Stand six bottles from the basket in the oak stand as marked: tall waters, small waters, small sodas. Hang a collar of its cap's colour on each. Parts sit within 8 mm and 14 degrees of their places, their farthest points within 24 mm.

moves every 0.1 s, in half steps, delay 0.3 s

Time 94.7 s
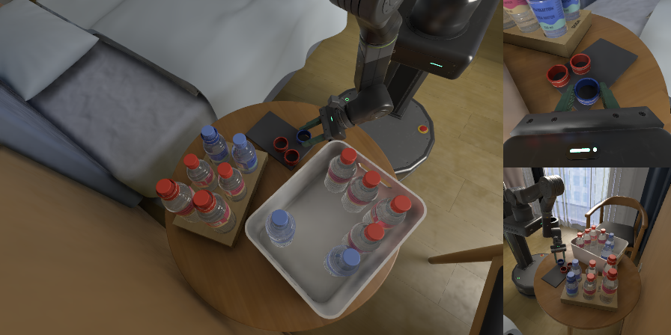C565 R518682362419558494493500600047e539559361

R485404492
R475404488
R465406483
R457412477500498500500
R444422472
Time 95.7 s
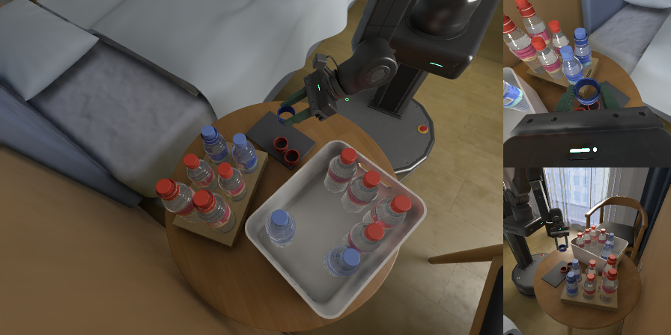C565 R499637353419558493491500600047e558516382

R426494462
R440500471
R460502480
R479504489
R493502495
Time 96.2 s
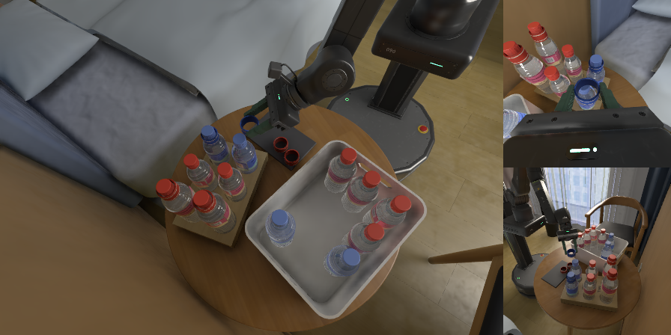C565 R477633342419558491489500599047e553520381

R500500500
hold
hold
R501508501
R501516501
R501520501
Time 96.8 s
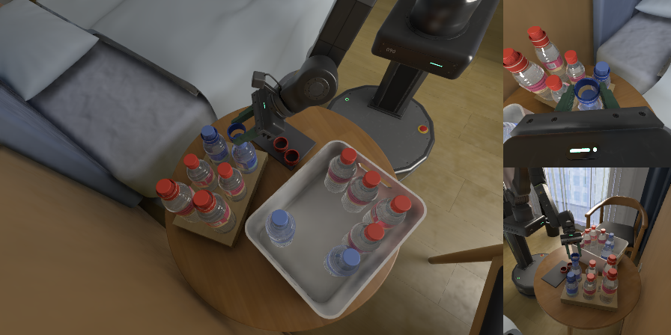C565 R472634340419558491489500599047e551522380

R503520503
R503522503
R503524500
R501530499
R503534500
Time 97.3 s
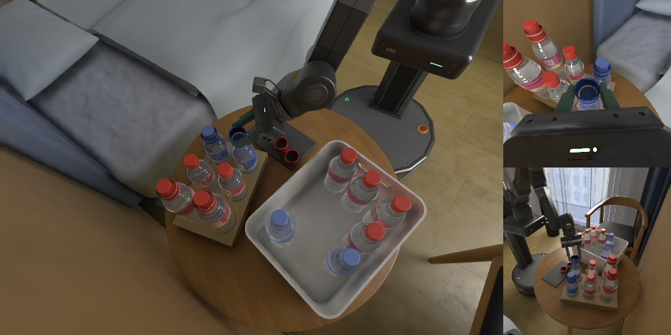C565 R472638340419558491489500599047e549525379

R501528501
R503516500500500500516
R503506500
hold
hold
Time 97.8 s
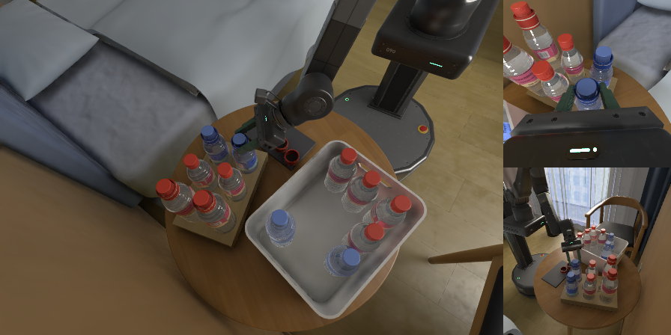C565 R472647340419558491489500599047e545531377

hold
hold
hold
hold
R510486502
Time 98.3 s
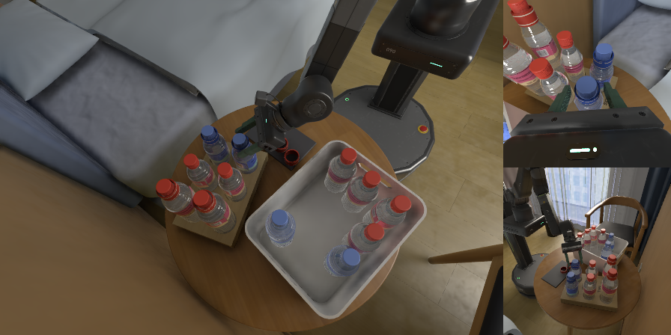C565 R472648340419558491489500599063e545531376

R520474506
R533464521501498499500
R543460534504494496500
R535470535510486490500
R523488528518480484500
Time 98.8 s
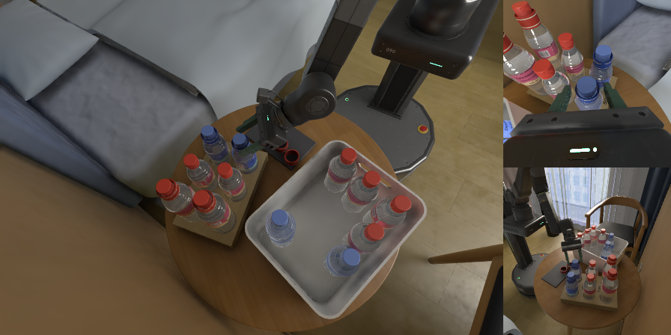C565 R475644341419558491489500599063e548526379

R512498522521476481500
R509498516519474482500
R509498513518472481500
R511498512518472481500
R509498516515470484500
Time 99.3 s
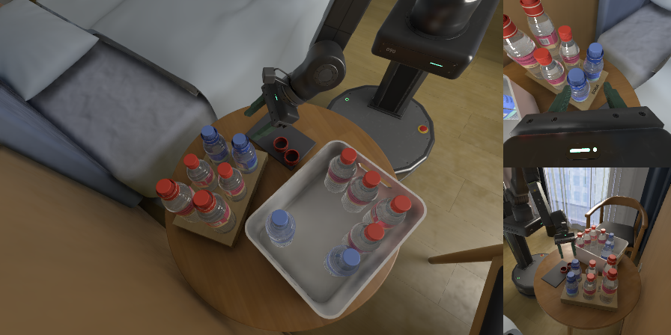C565 R482639348429569487471489595063e551517388

R509500516512468483500
R509502519512468483500
R511502517509468483500
R512500516506466486500e495496521
R512500516503464489500
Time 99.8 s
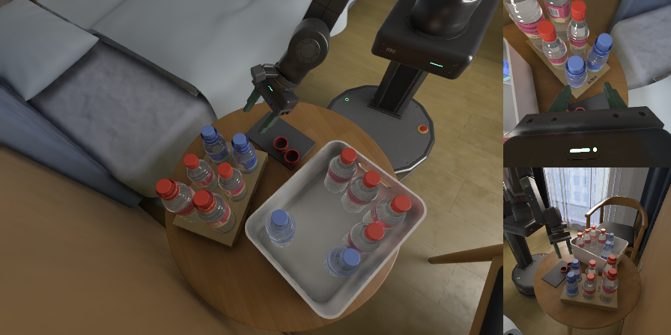C565 R484639352445581480446483583063e552514394

R512502513500464489500
R511504515499464490500
R511506515496464490500
R511504515495464491500
R511506515493464493500
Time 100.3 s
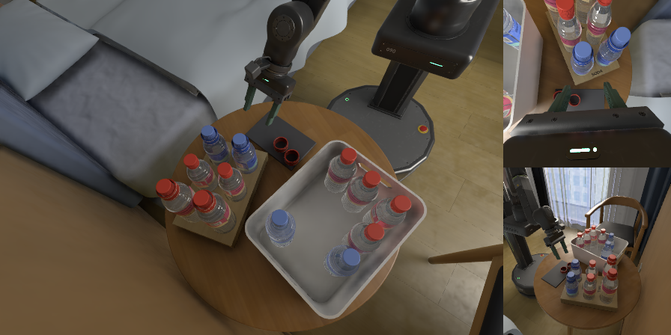C565 R486640356466589468418489557063e549513402

R511506512492464494500
R511508512487464495500
R511508512486466497500
R512510510483468497500
R511510509482468498500
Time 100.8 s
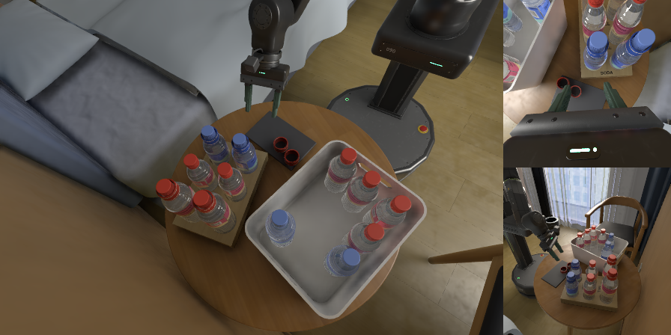C565 R489642360486588454403498525063e543517409

R510510507480468499500
R510508507477468499500
R511508506476470498500
R508508506476472498500
R510510505475472496500
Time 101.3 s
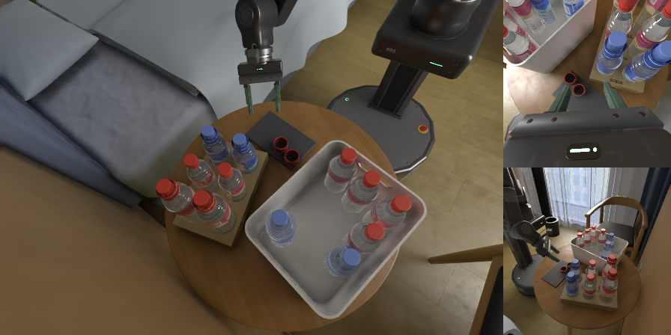C565 R491646362505579439400502494063e534525415

R511514506476472495500
R512522508476474495500
R514534506479476495500
R520562504485482495500
R523586498492492497500
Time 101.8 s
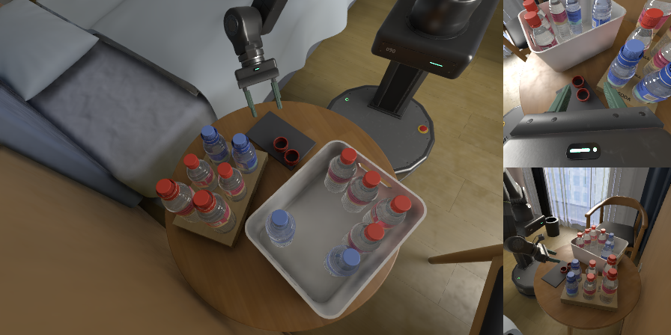C565 R493649364525564427405501469063e526535420

R520588492497498497500
R516576488
R512554489
R507532493
R503514497
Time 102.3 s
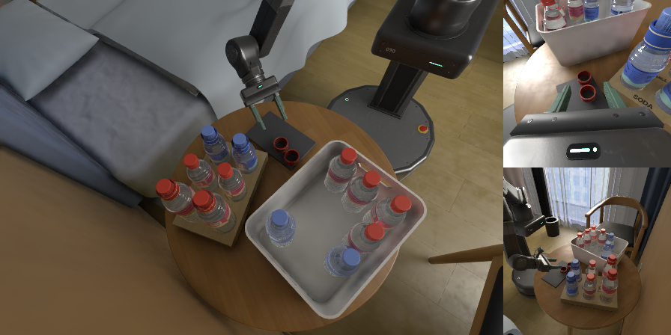C565 R497667364537553424410500456063e516555420

hold
hold
R504506496
R507518490
R512532483
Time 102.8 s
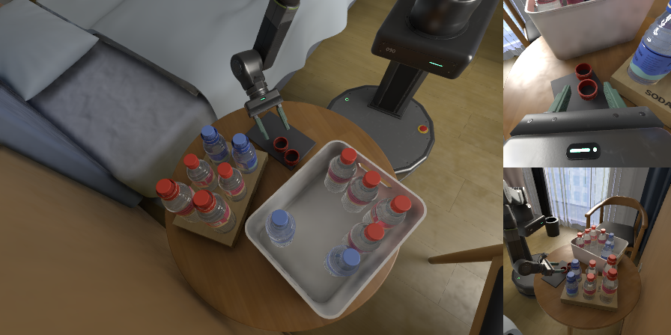C565 R499676362537553424410500456063e514562418

R515538478500498503500
R511530479
R508518488500500500483
R506508495
hold
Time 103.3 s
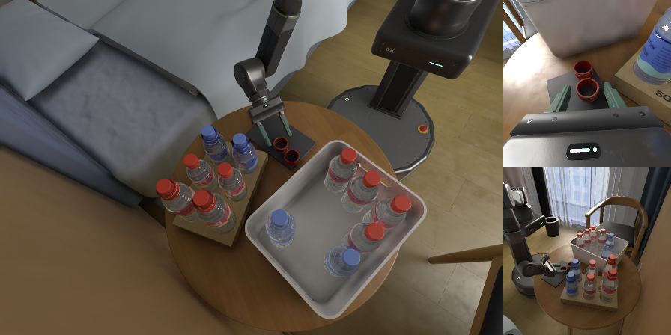C565 R501683358537554424410500456063e513568414

hold
hold
hold
hold
hold
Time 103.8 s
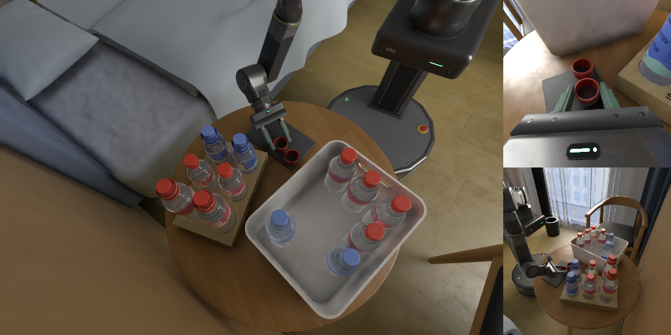C565 R502685357537554424410500456047e512569413

R503488500
R501476499
R500454500
R499434499
R496414498
R493402495
R486394491500502500500
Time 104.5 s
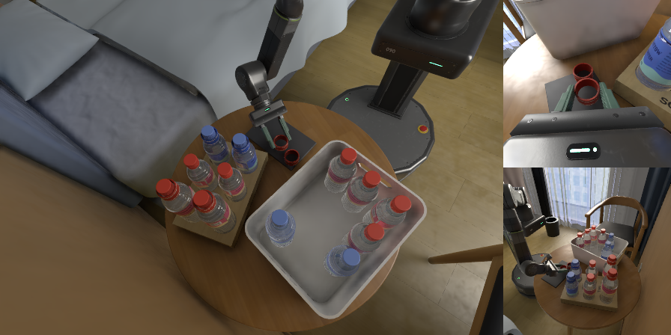C565 R501678357537554424410500456047e515561414

R481394488
R471398483500504500500
R460404477499506499500
R447414470497508500500
R435426462499512501500
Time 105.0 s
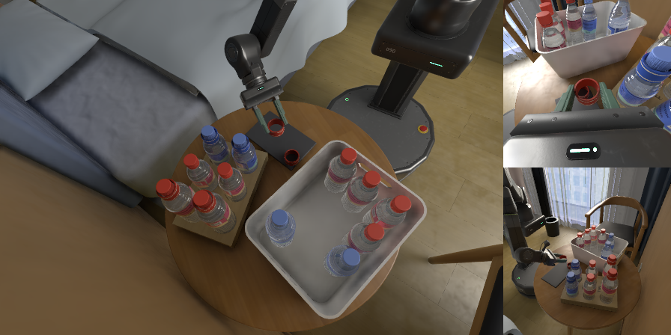C565 R498653355536554424410500457047e522544414

R423446455500516500500
R414464449500518500500
R409482448500520500500
R406494448499522501500
R406500445499522501500
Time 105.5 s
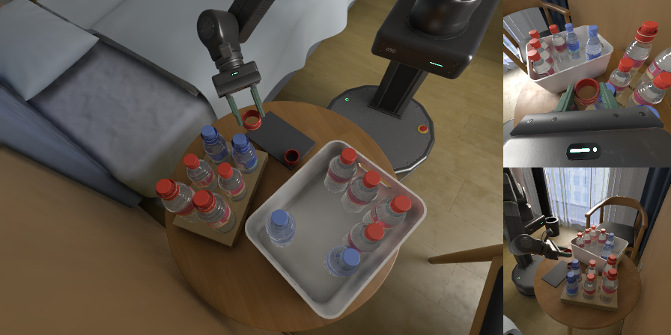C565 R479631344527554420405500468047e526538410

R407502447499520501500
R418502453499516501500
R432504462500512500500
R454504474500508500500
R475506485
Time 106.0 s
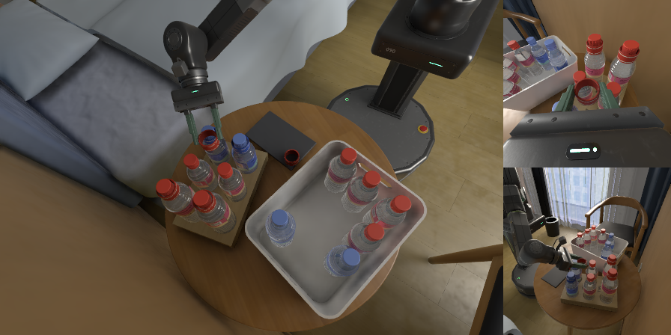C565 R453630329512554417401500485047e519554403

R489502494
hold
hold
R504500502499502501500
hold
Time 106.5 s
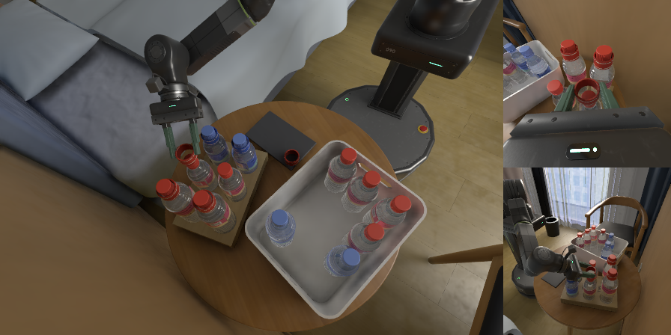C565 R443631324509554416401500490047e517563401

hold
R503506500501500501500
R501514499
R501520499
R503522500
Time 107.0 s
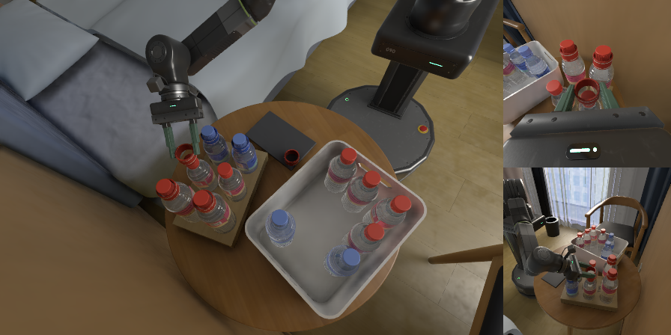C565 R443631324508553416400500491047e517562401

R503522500500500500500
R503524500
R503530500
R504534502
R504526502
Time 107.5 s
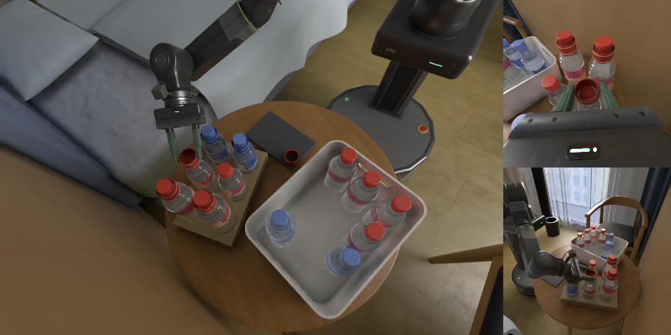C565 R443638324508554416400500490047e516567401

R503518500500500500515
hold
hold
hold
hold
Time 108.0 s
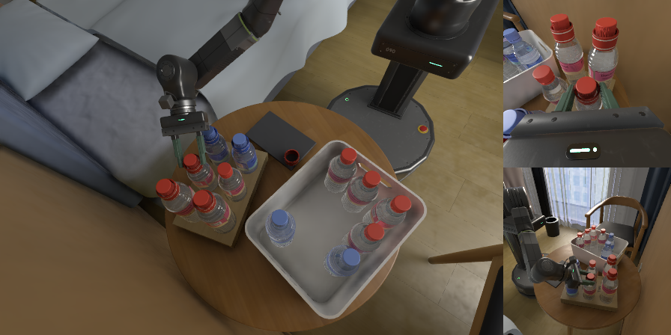C565 R443645324508554416400500490047e515571400

hold
hold
R502488509
R502476517
R510462532
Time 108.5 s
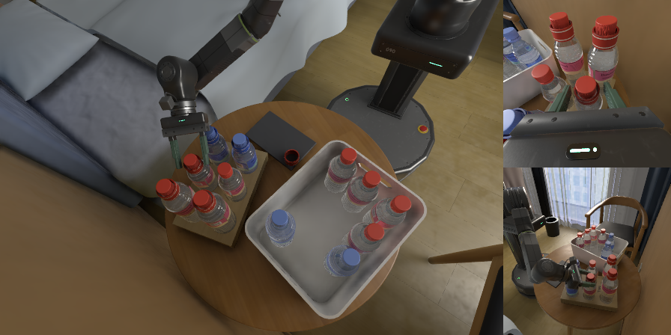C565 R443645324508554416400500490062e514571400

R524456543500498500500
R549458550500494500500
R574470554501488501500
R590482553503484500500
R596492550503482500500
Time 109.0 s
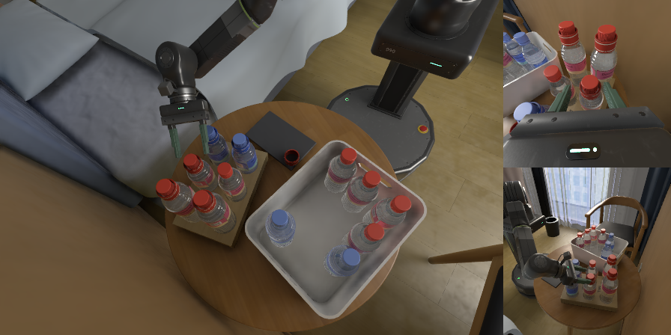C565 R445638330508554416401500490062e516562404

R599500545503480500500
R599506545503478500500
R599518542503476500500
R598530538503478500500
R592544529503480500500
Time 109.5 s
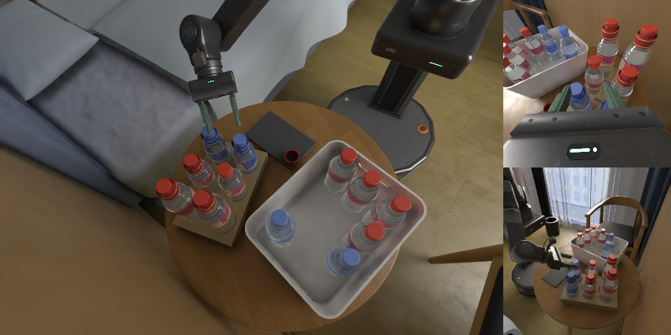C565 R469634344519555419403499476062e523542411

R585558522501482499500
R572572513501488499500
R559582505501492501500
R548588496501494501500
R539592492
